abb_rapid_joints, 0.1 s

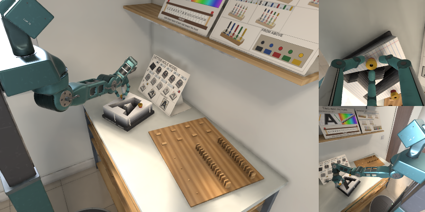R joints -28 66 34 41 -105 88, 553 335 949, 0 0 -100, 64 -77 0, 40, tips 0 -28 152, 25 14 152, -25 14 152. Torso joints 645. Base. Camera -88 -800 1713, 54 64 -55, 77 -64 1
MoveAbsJ [-28.4,65.5,34.3,40.8,-104.8,87.5], vmax, fine, tool0;
g_MoveTo 40.3;
Set_thumb [0.0,-28.3,152.3];
Set_index [24.5,14.2,151.8];
Set_middle [-24.8,14.3,151.9];
Set_torso [644.7];
Set_base [0.0,0.0,0.0];

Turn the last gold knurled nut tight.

MoveAbsJ [-28.3,65.6,33.9,40.8,-104.6,87.3], vmax, fine, tool0;
g_MoveTo 38.3;
Set_thumb [0.0,-26.3,152.3];
Set_index [23.5,13.2,151.8];
Set_middle [-23.8,13.3,151.9];
